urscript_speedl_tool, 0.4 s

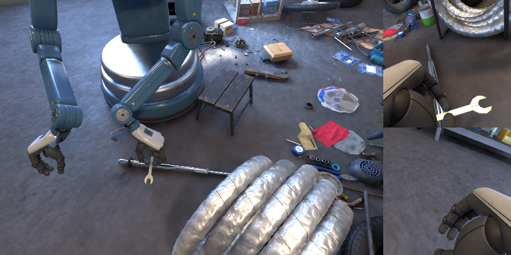R -577 820 477, -1 97 -26, -100 0 6, 28, tips 22 41 177, 34 92 178, 9 91 178, -14 57 93, -31 56 85. L -206 930 563, -8 95 -29, -100 -6 8, 0, tips 25 -49 155, 26 -76 158, 10 -64 89, -14 -61 79, -31 -60 72. Camera 1002, -2 77 64, 100 3 0

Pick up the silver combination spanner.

speedl(in_tool([0.000, 0.000, 0.000, 0.00, 0.00, 0.00]), a=5) # right
rq_move(202) # right
set_thumb([0.000, 0.000, 0.000]) # right
set_index([0.000, 0.000, 0.000]) # right
set_middle([0.000, 0.000, 0.000]) # right
set_ring([0.000, 0.000, 0.000]) # right
set_little([0.000, 0.000, 0.000]) # right
speedl(in_tool([0.003, 0.083, 0.034, -0.03, -0.02, 0.10]), a=5) # left
rq_move(255) # left
set_thumb([0.000, 0.000, 0.000]) # left
set_index([0.000, 0.000, 0.000]) # left
set_middle([0.000, 0.000, 0.000]) # left
set_ring([0.000, 0.000, 0.000]) # left
set_little([0.000, 0.000, 0.000]) # left
